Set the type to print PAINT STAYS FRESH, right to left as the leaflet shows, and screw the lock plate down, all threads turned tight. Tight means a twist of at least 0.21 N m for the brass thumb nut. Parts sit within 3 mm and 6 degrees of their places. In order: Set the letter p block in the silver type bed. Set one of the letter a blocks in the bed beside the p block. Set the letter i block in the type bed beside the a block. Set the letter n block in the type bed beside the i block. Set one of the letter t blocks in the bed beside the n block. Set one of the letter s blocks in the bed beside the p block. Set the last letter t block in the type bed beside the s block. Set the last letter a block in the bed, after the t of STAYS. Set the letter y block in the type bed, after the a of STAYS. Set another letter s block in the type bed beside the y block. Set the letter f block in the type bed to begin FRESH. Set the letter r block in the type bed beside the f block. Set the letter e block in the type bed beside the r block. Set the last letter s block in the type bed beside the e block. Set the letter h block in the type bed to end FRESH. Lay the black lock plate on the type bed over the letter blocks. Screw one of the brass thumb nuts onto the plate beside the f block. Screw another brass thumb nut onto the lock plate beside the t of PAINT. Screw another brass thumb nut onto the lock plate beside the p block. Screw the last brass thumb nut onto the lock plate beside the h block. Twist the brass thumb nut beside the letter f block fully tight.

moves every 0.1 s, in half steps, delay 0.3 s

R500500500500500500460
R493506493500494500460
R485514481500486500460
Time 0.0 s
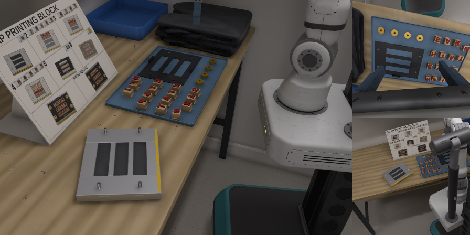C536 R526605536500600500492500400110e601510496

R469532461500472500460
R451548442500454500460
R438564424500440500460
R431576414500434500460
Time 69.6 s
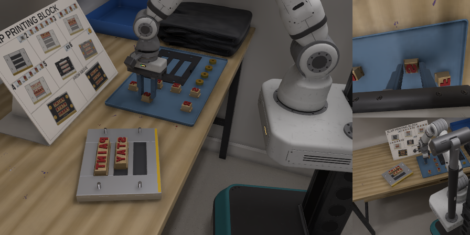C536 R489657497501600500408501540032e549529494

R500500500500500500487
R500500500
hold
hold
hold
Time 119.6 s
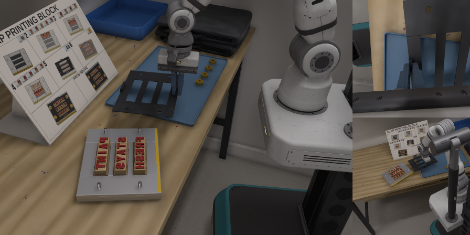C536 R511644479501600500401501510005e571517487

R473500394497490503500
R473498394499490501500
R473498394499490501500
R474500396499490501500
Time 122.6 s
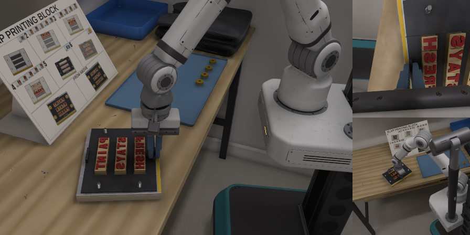C536 R498654426499600500400499492005e556531460

R500498500
hold
hold
hold
R500500500500500500510
R500500500500500500509
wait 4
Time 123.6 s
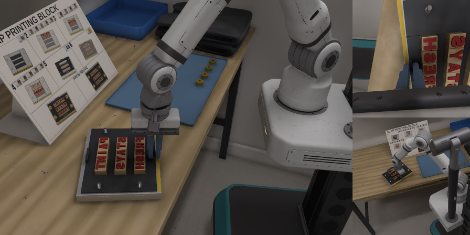C536 R498654426499600500400499492014e555531460

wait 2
R500486500
R501474504500498500500
R505468517500488500500
R513472537500474500524
R524482570500452500500
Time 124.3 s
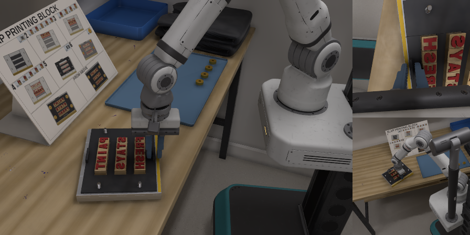C536 R498652426499600500400499492014e557530461

R535492599500430500500
R542498619500416500500
R545498628501410499500
R548498631501408499500
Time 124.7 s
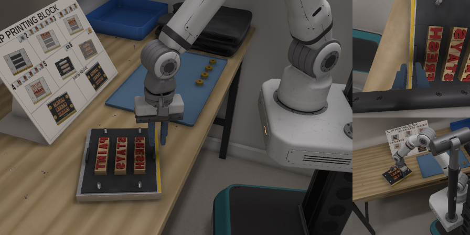C536 R502647439499600499408499460030e562524469

R545500630501406499500
R545500630503406500500
R546500632503406500500
R546498632503406500500
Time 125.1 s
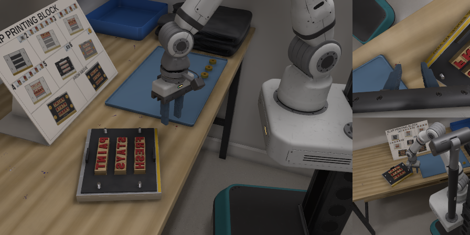C536 R512647465499600498451498413038e570518482

R546498632501406499500
R545500630503406500500
R545502630503408500500
R543514626503412500500
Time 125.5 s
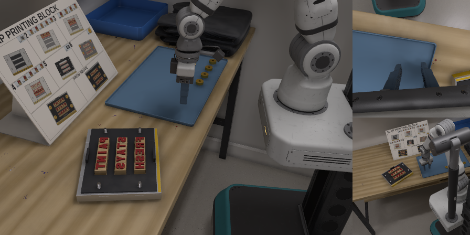C536 R521647492500600499516499401038e577515492

R540526616503418500500
R531534589503438500500
R519532559501460499500
R507522529501480499500
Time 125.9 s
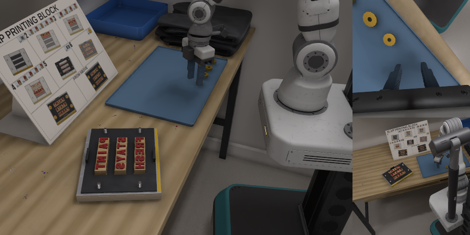C536 R529649515500600499565499424038e579515502

R501510510503492500500
hold
hold
R499510501
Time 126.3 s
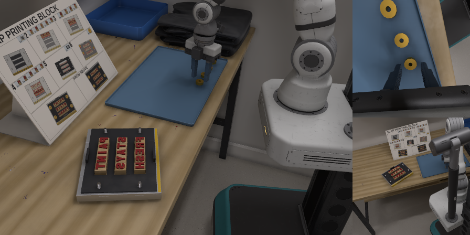C536 R532655526500600499583500444038e575516506

R500520500500500500495
R500522500
R500518500
R500510500
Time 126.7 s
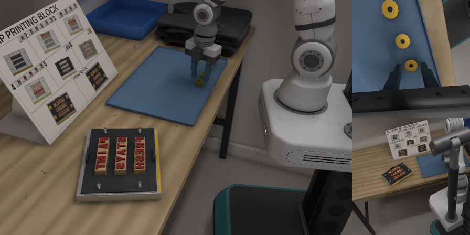C536 R532656525500600500583500444038e573517507

hold
hold
R500498500500500500487
R500500500
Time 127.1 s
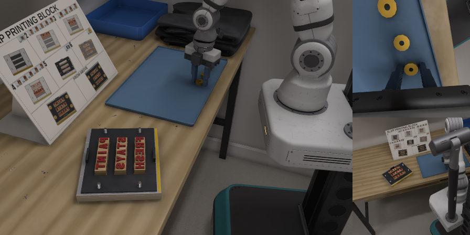C536 R532659525500600500583500444033e571518508

hold
hold
R500500500500502500493
R500500500500502500504
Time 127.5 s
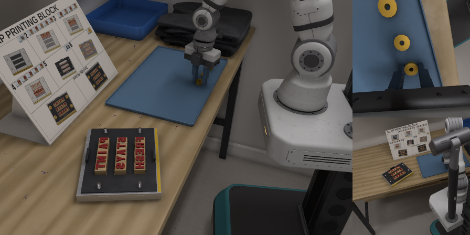C536 R532659525500600500583500444026e571518508

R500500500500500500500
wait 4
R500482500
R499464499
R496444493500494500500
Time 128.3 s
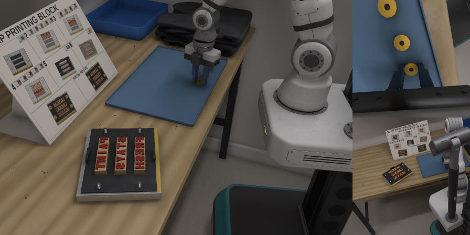C536 R532659525500600500583500444026e571518508

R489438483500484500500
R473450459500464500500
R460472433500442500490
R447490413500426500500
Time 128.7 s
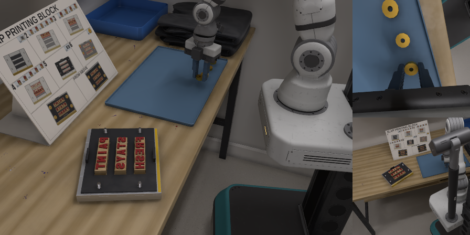C536 R531651524500600500584500446027e580515503

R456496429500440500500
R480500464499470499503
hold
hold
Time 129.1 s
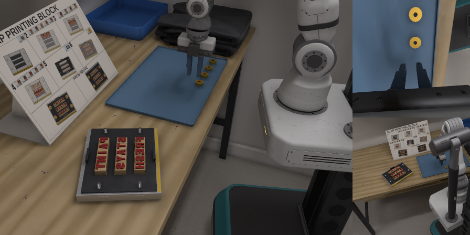C536 R522645509500600501599500488017e579514498

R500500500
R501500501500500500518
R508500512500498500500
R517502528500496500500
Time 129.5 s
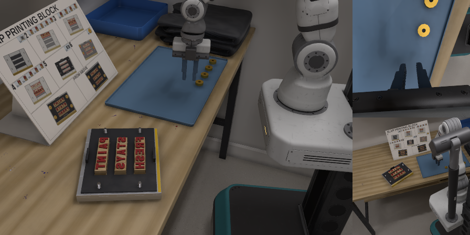C536 R522645508500600500600500492020e578515497

R532516552500494500500
R546532570500492500500
R543542564500492500500
R531540545
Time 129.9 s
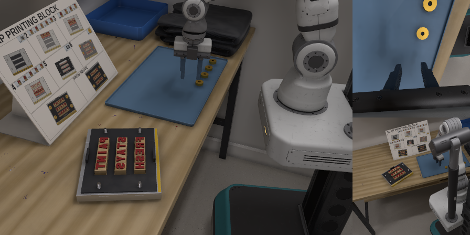C536 R524646512500600500600500494038e579514499

R516528523
R507512510500498500500
hold
hold
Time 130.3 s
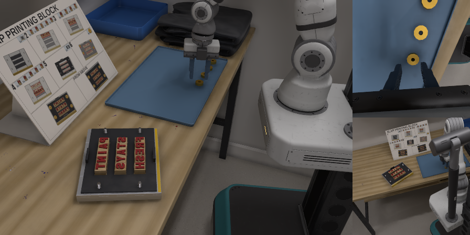C536 R531654523500600499600500498038e575516505

R500510500
R500520500501500499495
R500522500
R497516500
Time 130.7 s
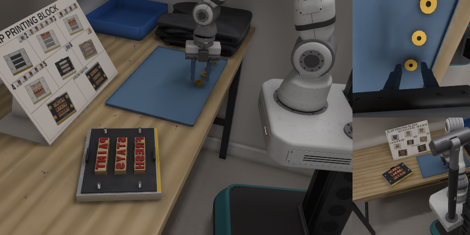C536 R532655524500600499600500499038e575517506

R500508500
hold
R500500500
R500500500501500501487
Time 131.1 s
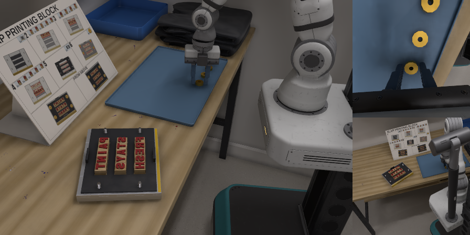C536 R532659524501600500600499499033e571518507

hold
hold
hold
hold
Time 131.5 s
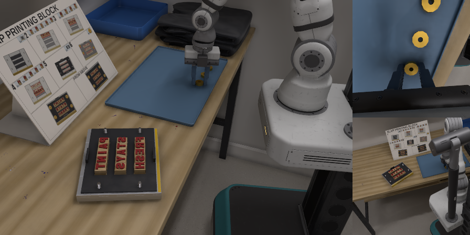C536 R532659524500600501600500499026e571518507

hold
R500482500
R499462499
R495444491500494500500
R487438480500486500500
R471452454500468500500
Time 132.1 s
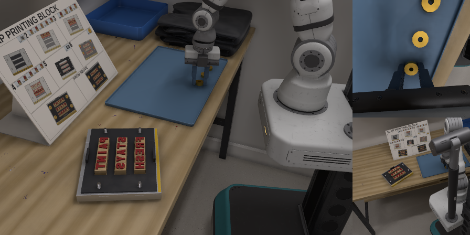C536 R532655524500600501600500499026e574517506

R455472425499450499500
R439490401499436499500
R429498388497428500500
R428500381499424501500
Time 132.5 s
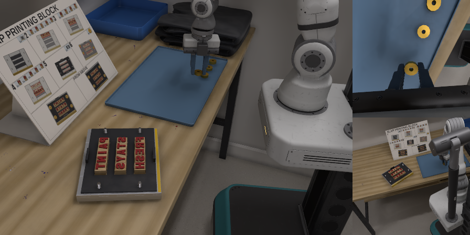C536 R526646515500600501598499520026e580514499

R428500381499422501500
R428502381497422500500
R427502383497422500500
R428502381497422500500
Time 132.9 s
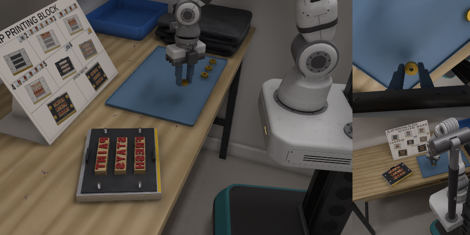C536 R514645495500600501579499561026e572516491

R429502383499422501500
R431508387499426501500
R436514399499432501500
R452516422497450500500
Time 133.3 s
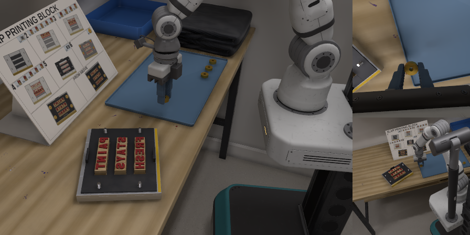C536 R498645467500600501528499596026e562522481

R469516449497468500500
R484510477499484501500
hold
hold
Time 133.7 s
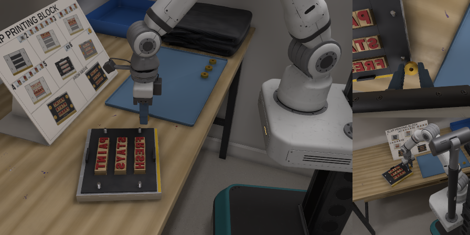C536 R488647451500600500493500600026e553528473

hold
hold
R500504500
R501506499
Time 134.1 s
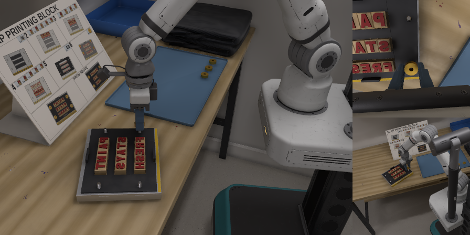C536 R487648450500600500488500599026e553529473

R501510499
R500510500
R501512501
R501512501
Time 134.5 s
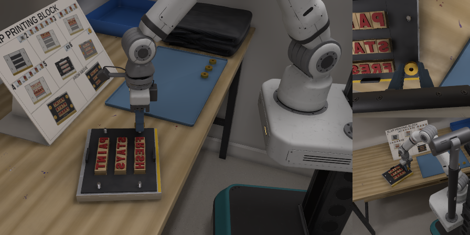C536 R487650450500600500489500599026e552529472

R500510500
R500506500
R500504500
hold
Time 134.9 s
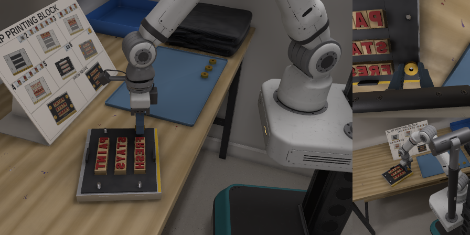C536 R487652450500600500489500599026e551530472

hold
R500504500499526499490
R500504500499558499500
R500504500500590500500
R500504500500612500500
R500504500500624500500
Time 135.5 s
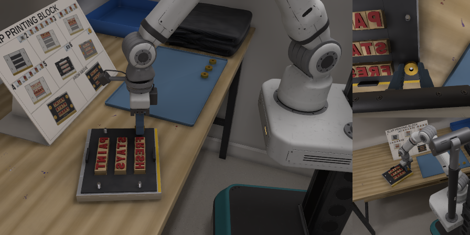C536 R487652450500600500507500600026e551530472

R500504500500626500500
R500504500500626500500
R500504500500626500500
R500504500500626500500
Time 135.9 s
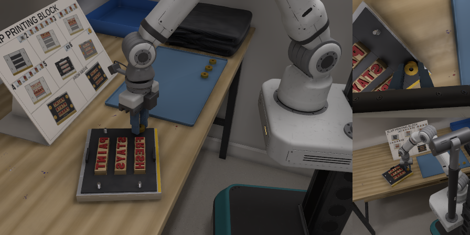C536 R487652450500600500578500562026e551530472

R500504500500626500500
R500504500500626500500
R500504500500626500500
R500504500500626500500
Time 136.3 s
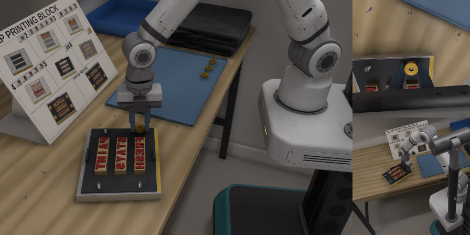C536 R487652450500600500598500479026e551530472

R500504500500626500500
R500504500500626500500
R500504500500626500500
R500504500500626500500
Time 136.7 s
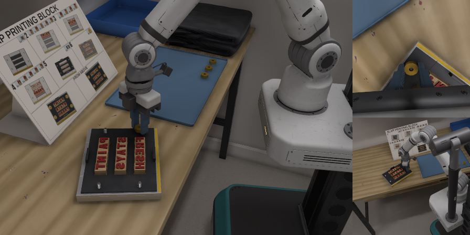C536 R487652450500600500555500416026e551530472

R500504500500626500500
R500504500500626500500
R500504500500626500500
R500504500500626500500
